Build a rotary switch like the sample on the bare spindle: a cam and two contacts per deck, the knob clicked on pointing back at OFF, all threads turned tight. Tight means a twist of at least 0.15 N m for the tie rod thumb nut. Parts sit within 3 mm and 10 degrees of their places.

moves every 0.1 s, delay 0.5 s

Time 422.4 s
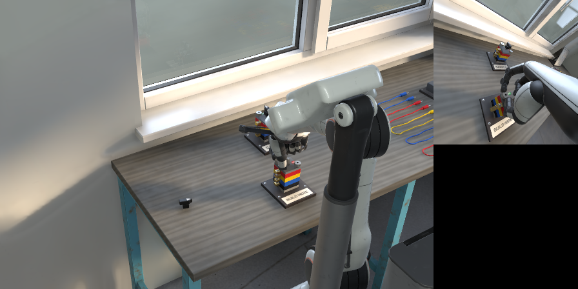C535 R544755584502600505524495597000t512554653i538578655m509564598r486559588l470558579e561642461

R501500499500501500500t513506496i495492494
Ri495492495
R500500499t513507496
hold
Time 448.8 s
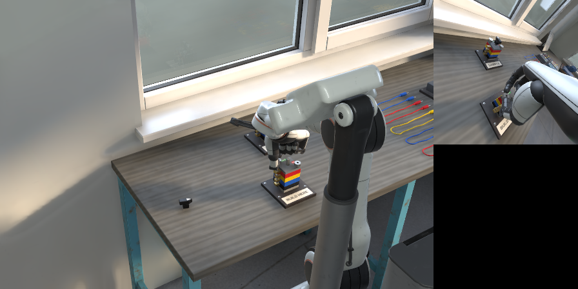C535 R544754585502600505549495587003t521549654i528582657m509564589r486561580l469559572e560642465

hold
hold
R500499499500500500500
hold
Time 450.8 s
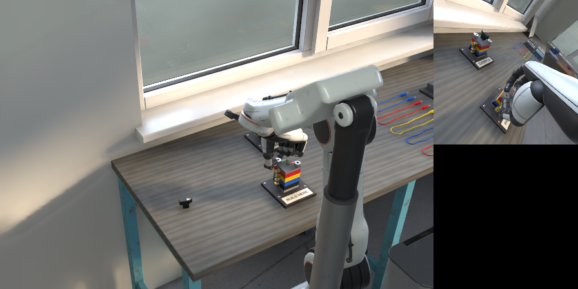C535 R544754584503600504567495574009t521545654i527586657m509564589r486560580l469559573e557643470

Rm500500502r500500502l501500502
Rr500500501l501499501
Rl501499501
R500495500
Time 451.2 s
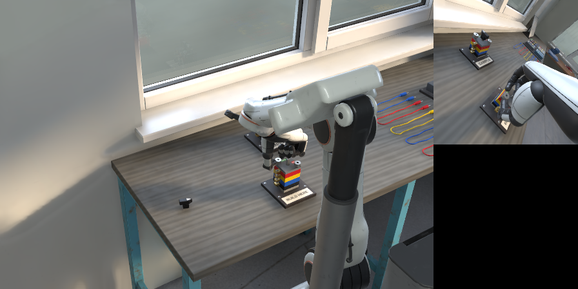C535 R544754584503600504567495574013t524543655i525590657m509563601r486558590l469556581e557643470

R501490499
R502483499500498500500
R504479499500494500500
R508482498500486500500
R513490496500479500500
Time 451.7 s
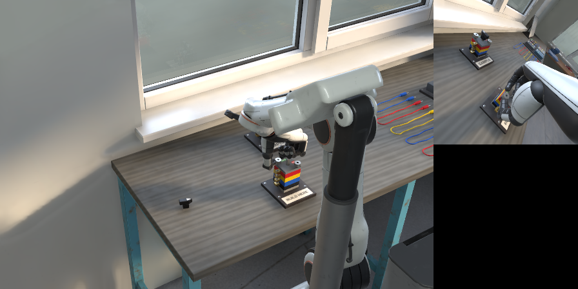C535 R544754584503600504567495574012t524543655i525590657m509562605r486557593l470556584e557643470

R515497496500475500500
R515499496500474500500
R513500497500477500500
R511499497501482501500
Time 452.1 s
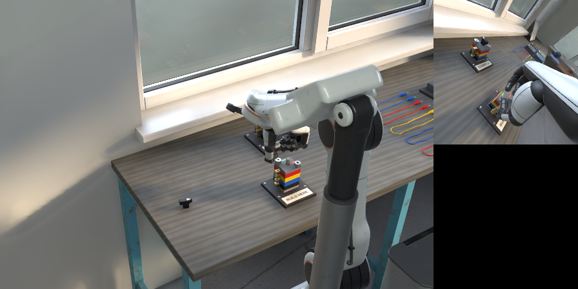C535 R545747584503600504562495578012t524543655i525590657m509562605r486557593l470556584e559642466

R509499498501485501500
R508500498500487500500
R508500498500487500500
R508501498500487500500
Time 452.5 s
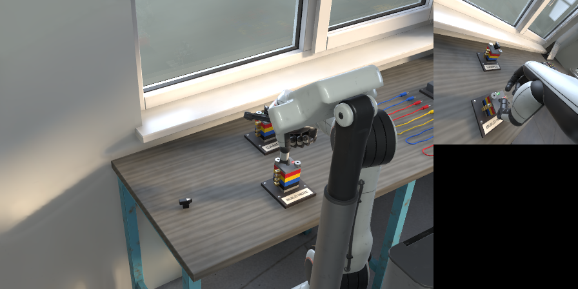C535 R551746583502600504529495596012t524543655i525590657m509562605r486557593l470556584e563641455

R509502498501487500500
R508503499500487501500
R507505499500489501500
R505511499500492500500
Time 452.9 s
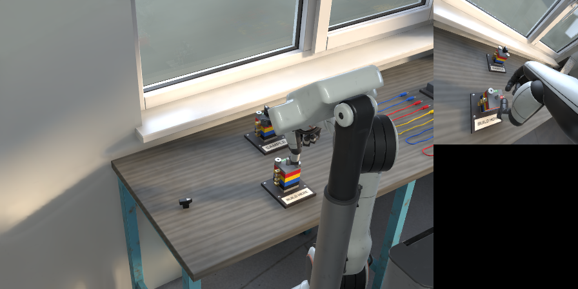C535 R554746582501600505507495600012t524543655i525590657m509562605r486557593l470556584e563642452

R503516499500495500500
R501516499
R500512499
R500508499
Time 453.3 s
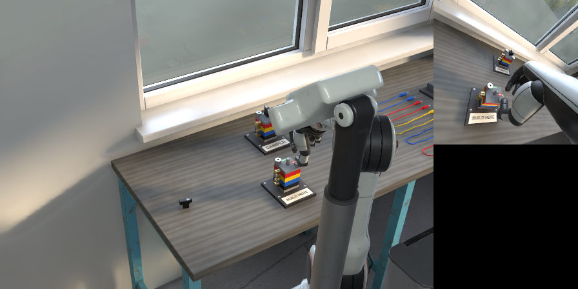C535 R558747581500600505487495599012t524543655i525590657m509562605r486557593l470556584e562642452

R500504500
hold
hold
hold
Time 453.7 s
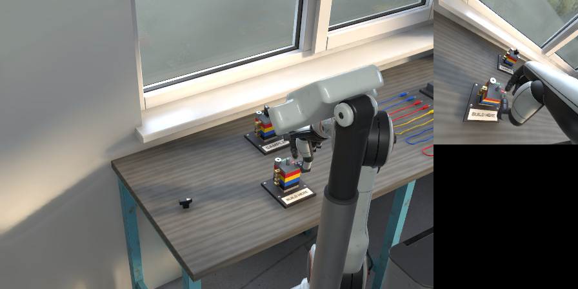C535 R559753581500600505481495598012t524543655i525590657m509562605r486557593l470556584e562641456

Rt500505500i500495500
hold
Ri500494500
Rt500498500i501494500
Ri501494500
Rt500500499i500498499
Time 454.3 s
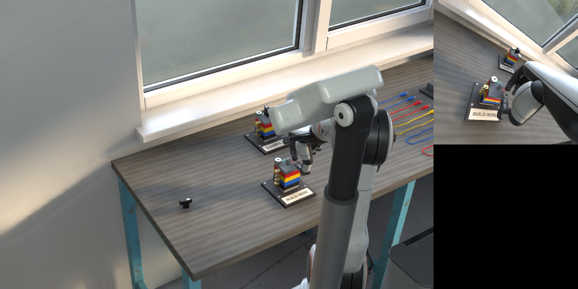C535 R559755581500600505481495598012t524543655i525590657m509562605r486557593l470556584e563641457

Rt501508497i501493495m500500497r500500497l500500498
Rt501513495i502488493m500500495r500500496l500500496
Rt502514494i503486492r500500496l501501496
Rm500500495r500500496l501501496
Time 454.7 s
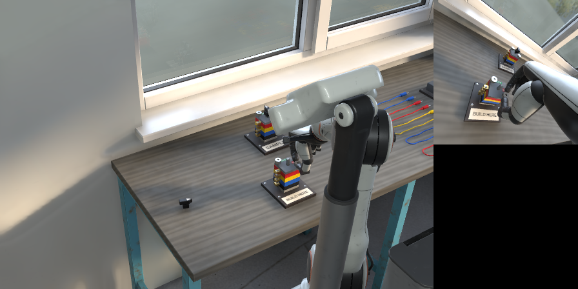C535 R559755581500600505481495598006t524547655i525585657m509562605r486557593l470556584e563641457

Rt502514494i503485492m500500496r500500496l501501497
Rm500500496r499501496l500501497
Rm500500496r499501496l500501497
Rm500500496r500501496l500501497
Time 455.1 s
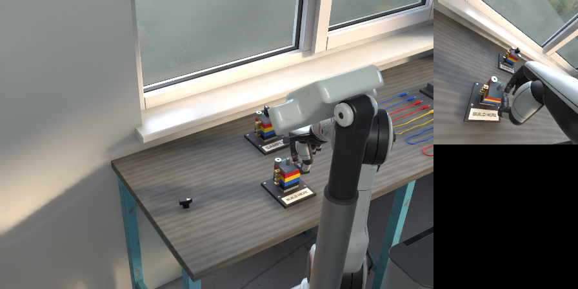C535 R559755581500600505481495598003t524548654i526582656m509562601r486557590l470556581e563641457

Rm500500496r500501496l500501497
R500499499501502500500m500501496l500501497
R499499499500507500500r499502498l500501498
R499499499500511500500
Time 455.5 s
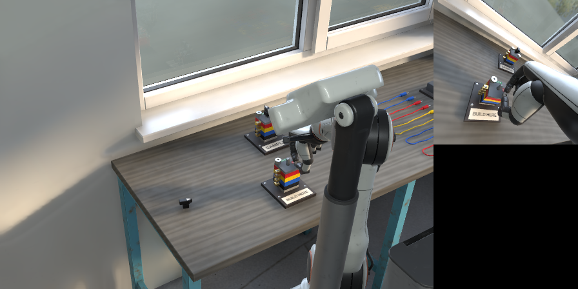C535 R559755581500600505481495598003t525548654i526582656m509562596r486558585l470557577e563641457

R499499498500512500500
R499499498500511500500t503514494i502485492m500501499r500502499
R499499499500511500500
R500499499500512500500
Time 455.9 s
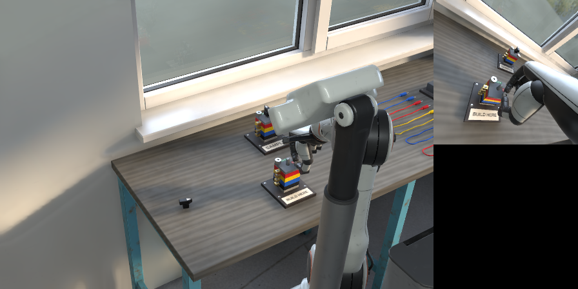C535 R559755581500600505484495599003t524549654i526582656m509563591r486559581l469559573e563641457

R500499498500512500500
R500499499500512499500
R500499499500509499500
R500499499500507500500
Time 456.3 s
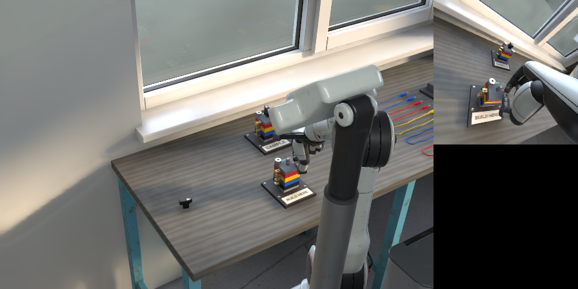C535 R558755581500600505500495600003t522549654i525582657m509564589r486561580l469559572e562641455

R500499499500505500500
R500499499500505500500t508514494i503485492
R500499499500505500500
R500499499500505500500
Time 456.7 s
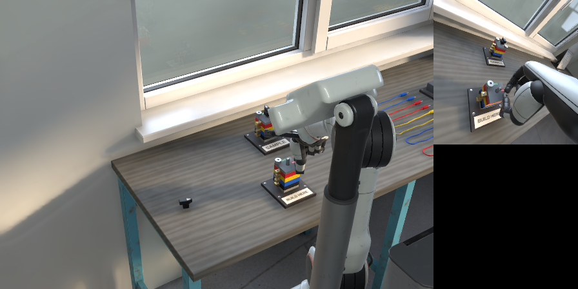C535 R558755581501600505517495598004t520549654i525583657m509564589r486561580l469559572e563641455

R500499499500505500500
R500499499500505500500
R500499499500505499500
R500500499500505499500
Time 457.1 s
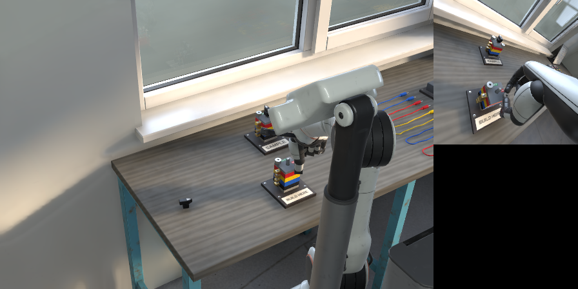C535 R558755581501600505524495597004t520549654i526583657m509564589r486561580l469559572e563641455

R500500499500505500500t509515493
R501500499500505500500
R501499499500508500500
R501499499500511500500
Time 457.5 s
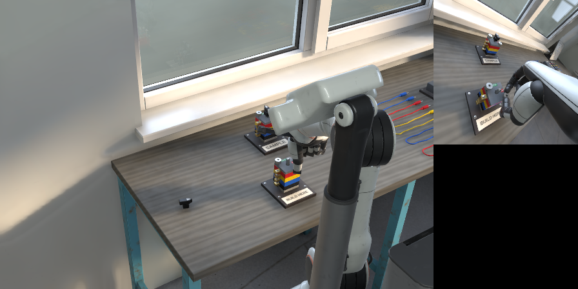C535 R558755581501600505530495595004t520549654i526583657m509564589r486561580l469559572e563641456

R500500499500513500500
R500500498501513500500
R500500498501513500500
R501500498500513500500
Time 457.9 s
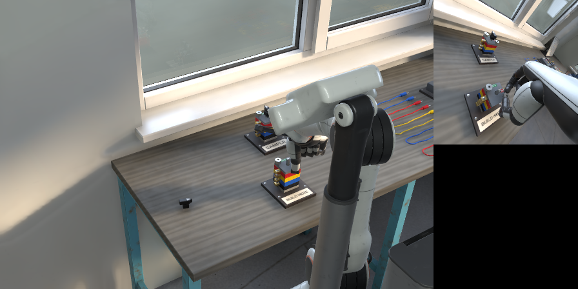C535 R558755581502600505537495593004t522548654i526583657m509564589r486561580l469559572e562641456

R500500498500513500500
R500500498500512500500
R500500499499507500500
R500500498499503500500
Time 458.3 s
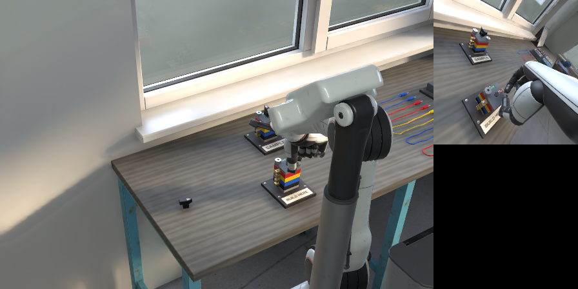C535 R558755581503600505553495585004t523549654i526582657m509564589r486561580l469559572e562641459

R500499499500500500500
hold
hold
hold
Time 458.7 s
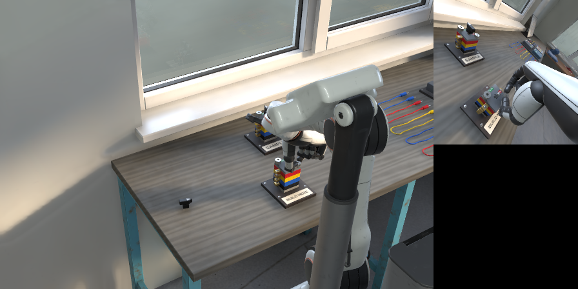C535 R558754581503600504567495574003t523549654i526583657m509564589r486561580l469559572e561642463

hold
Rt507514494i502486493
Rt503507498i501493497
Rt500499500i501500500
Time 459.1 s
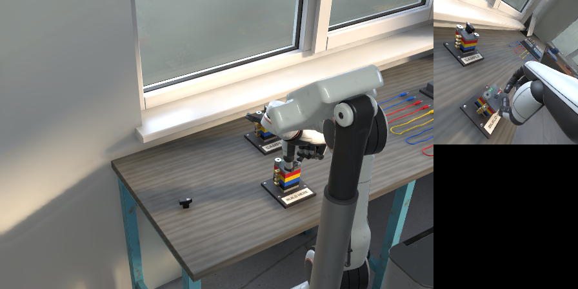C535 R558754581503600504567495574003t523549654i526583657m509564589r486561580l469559572e561642463

Ri500501500
Rt500498500i500502500
Rt500498500i499502500
Rt501496500i500503499
Rt501496500i499506499m500498507r500500504l500499502
Rt501498500m500499508r500496508l501497507
Rt501499501i499502500m500500508r500498505l501498505
Rm500500508r500496506l502497505
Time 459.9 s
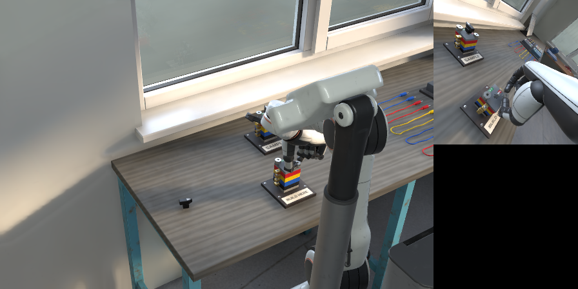C535 R558754581503600504567495574006t522547654i526585657m509564589r486561580l469559572e561642463

Rm500499507r500497505l501498504
Rm500499505
Rm500500503r500500503l500500503
Rr500501502
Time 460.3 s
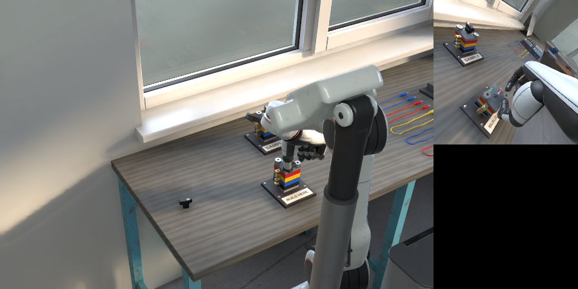C535 R558754581503600504567495574012t524543654i525591656m509563596r486559586l469557577e561642463

Ri500501500r500501502l500501502
R500496500t500499500
R500489500r500501501
R492482498500497500500
R481478495500494500500
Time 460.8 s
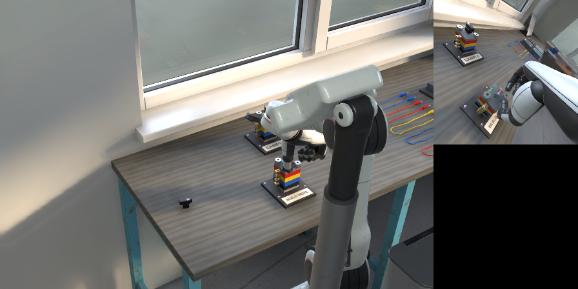C535 R558754581503600504567495574012t524543655i525590657m509562604r486556591l470554582e561642463

R469483491500490500500
R458491489500486500500
R452501488499484500500
R451509488499484500500
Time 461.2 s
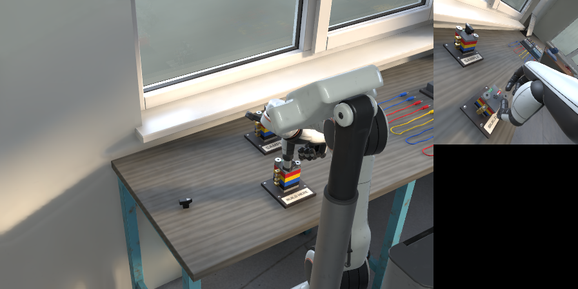C535 R558752581503600504567495574013t524542655i525591657m509562605r486557593l470555584e561642462

R450513488499484501500
R451513488499484502500
R451513488500484502500
R451513487500484501500
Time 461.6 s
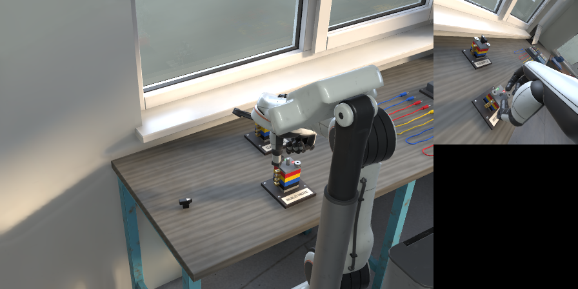C535 R545745578503600505556494583013t524542655i525591657m509562605r486557594l470555584e563641456

R451514487499484501500
R450514488499484502500
R452516488499484502500
R455518488499485502500
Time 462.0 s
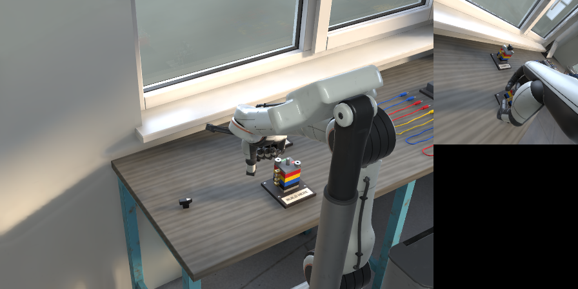C535 R523750573503600505535495594013t524542655i525591657m509562605r486557594l470555584e562641457

R462519490500487502500
R467520492500489501500
R476518494500492501500
R484513496500494502500
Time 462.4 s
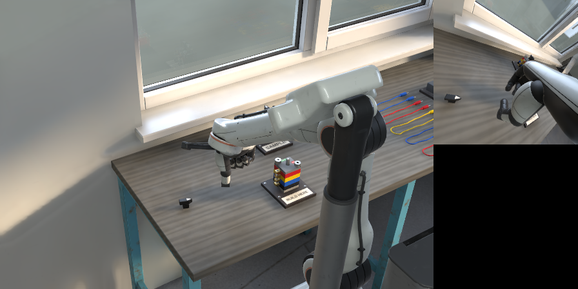C535 R502756568502600505512494599013t524542655i525591657m509562605r486557594l470555584e558642462

R491508497
R496504499500499501500
hold
R500500500
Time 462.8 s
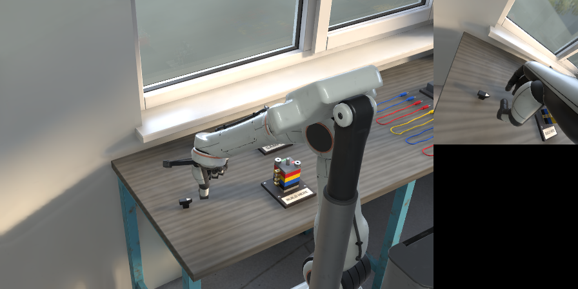C535 R484764564501600505492495600013t524542655i525591657m509562605r486557594l470555584e551643467

hold
hold
hold
hold
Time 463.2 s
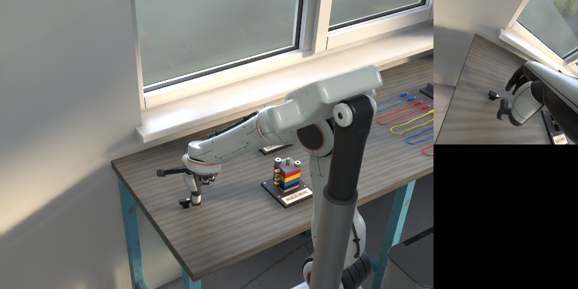C535 R479768562500600505487495599013t524542655i525591657m509562605r486557594l470555584e548644470

hold
R502499499
hold
R501499500
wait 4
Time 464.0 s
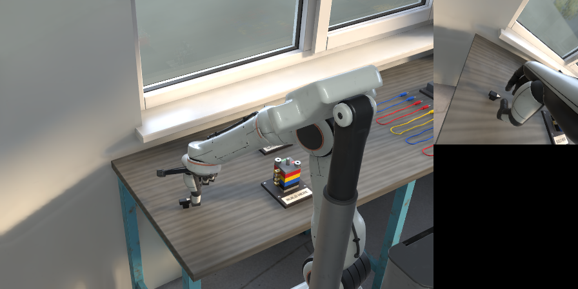C535 R479768562500600505487495599013t524542655i525591657m509562605r486557594l470555584e548644470

hold
R497501499500499500500
R493504498
R489507498
R488509498500499500500
R492510498
R496510498
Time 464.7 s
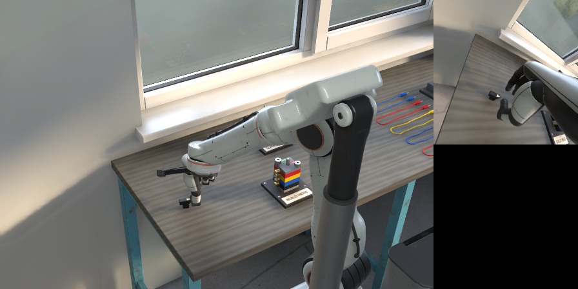C535 R479768562500600505487495599013t524542655i525591657m509562605r486557594l470555584e548644470

R499507499500500501500
R501505500
hold
hold
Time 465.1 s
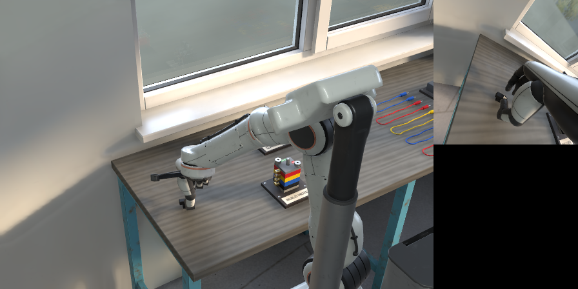C535 R474772562500600505485495599013t524542655i525591657m509562605r486557594l470555584e545645472

hold
hold
hold
hold
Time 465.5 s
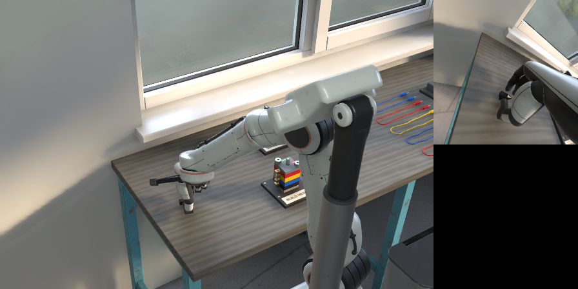C535 R473775561500600505485495599013t524542655i525591657m509562605r486557594l470555584e542646474

Rt500506500i500495500
hold
Ri500495500
Ri501494500
Rt500501500
Rt500502500i501494500
Rt500503500i500494500
Rt500499499i500499499
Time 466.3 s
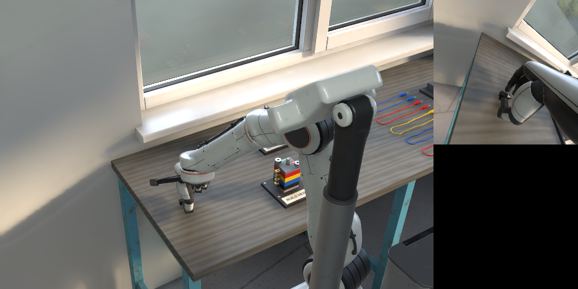C535 R473775561499600505485495599007t524547655i525588657m509562605r486557594l470555584e542646474

Rt501502498i501498498m500500499r500500499
Rt501506497i501495496m500500495r500500496l501501496
Rt501508497i501493497
Ri501494497m500500495r500500496l501501496
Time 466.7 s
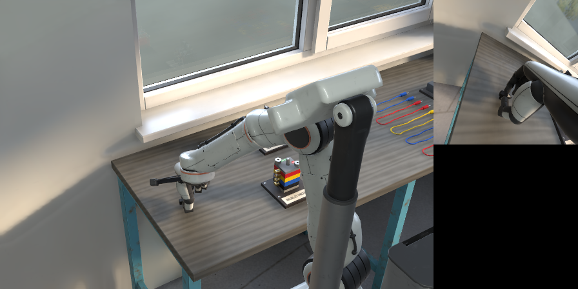C535 R473775561499600505485495599002t524549655i526582657m509562605r486557594l470555584e542646474

Ri501493497m500500496r500500496l501501497
Rm500500496r500500496l501501497
Rm500500496r500501496l500501497
Rm500500496r500501496l500501497
